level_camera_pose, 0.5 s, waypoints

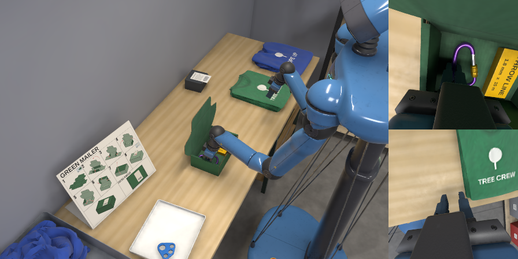R 425 1266 1593, -20 93 30, 48 -18 86, 26. L 81 1424 1235, -15 99 8, 45 0 89, 9. Base. Camera 2230, 0 70 72, 100 -1 0
R606816648480593530548482586026 L520856559485599508545500589009 B500500500

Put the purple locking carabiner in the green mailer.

L520858559485599508546500589023
